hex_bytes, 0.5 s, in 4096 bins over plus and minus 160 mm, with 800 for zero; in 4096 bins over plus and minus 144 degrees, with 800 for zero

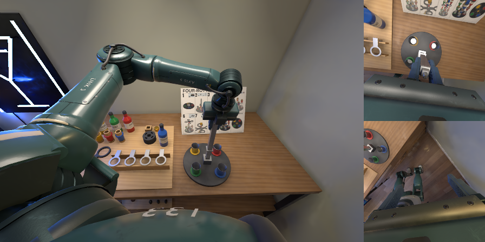R 381 136 19, 0 100 0, 87 0 -50, 110. L 130 334 363, 2 97 25, 100 -1 -5, 20. Base. Head 30 40. Camera 595, 0 64 77, 100 0 0

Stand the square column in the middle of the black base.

8008008008008008000007E97FD86B800800800DFB800800800800800
